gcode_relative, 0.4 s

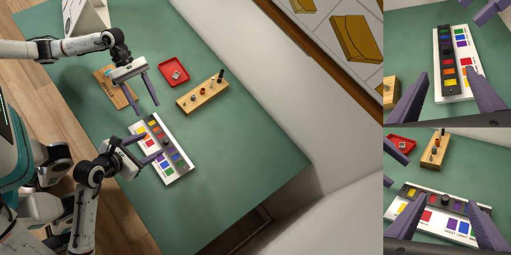R 497 -174 129, 75 30 -59, 37 -93 0, 70. L 538 -26 95, 15 -80 -58, -98 -19 0, 64. Camera 381 -543 1080, 25 36 -90, 91 -40 9

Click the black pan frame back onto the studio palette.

M2
